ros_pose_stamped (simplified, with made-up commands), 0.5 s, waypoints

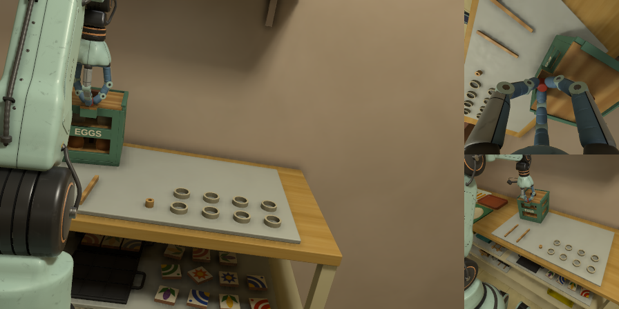R 509 47 198, 1 0 -100, 100 5 1, 11, tips 0 -12 146, 13 7 146, -12 7 146. Base. Camera -518 -192 488, 93 -13 -35, -7 -98 18
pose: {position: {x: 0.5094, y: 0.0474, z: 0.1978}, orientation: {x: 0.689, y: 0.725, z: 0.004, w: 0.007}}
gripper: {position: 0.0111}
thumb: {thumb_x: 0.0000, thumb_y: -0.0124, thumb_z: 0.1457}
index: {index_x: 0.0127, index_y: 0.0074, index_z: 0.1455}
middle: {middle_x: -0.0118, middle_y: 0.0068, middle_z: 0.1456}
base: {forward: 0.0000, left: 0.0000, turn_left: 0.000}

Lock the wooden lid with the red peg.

pose: {position: {x: 0.5091, y: 0.0473, z: 0.1951}, orientation: {x: 0.689, y: 0.725, z: 0.003, w: 0.007}}
gripper: {position: 0.0000}
thumb: {thumb_x: 0.0000, thumb_y: -0.0094, thumb_z: 0.1437}
index: {index_x: 0.0089, index_y: 0.0052, index_z: 0.1435}
middle: {middle_x: -0.0086, middle_y: 0.0049, middle_z: 0.1436}
base: {forward: 0.0001, left: -0.0001, turn_left: 0.000}
